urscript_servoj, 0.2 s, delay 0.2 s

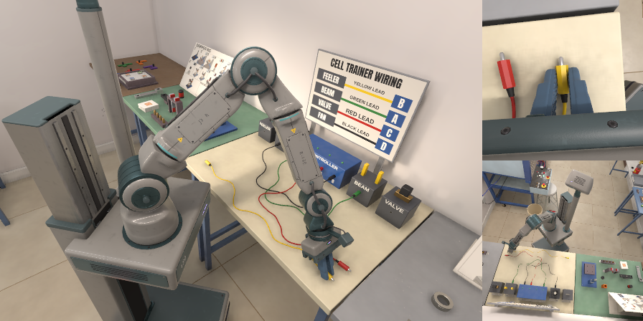R joints -33 42 -30 119 -5 8 60, 563 -2 865, 31 -29 -91, -68 -73 0, 12. Torso joints 544. Base. Camera 383 -471 1555, -13 80 -59, 98 18 4
servoj([-0.5711, 0.7310, -0.5254, 2.0708, -0.0871, 0.1469, 1.0427])
rq_move(226)
set_torso([0.544])
set_base([0.000, 0.000, 0.0000])

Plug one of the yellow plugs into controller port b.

servoj([-0.6031, 0.6503, -0.5265, 2.0978, -0.1273, 0.1693, 0.9935])
rq_move(254)
set_base([0.000, 0.000, 0.0005])
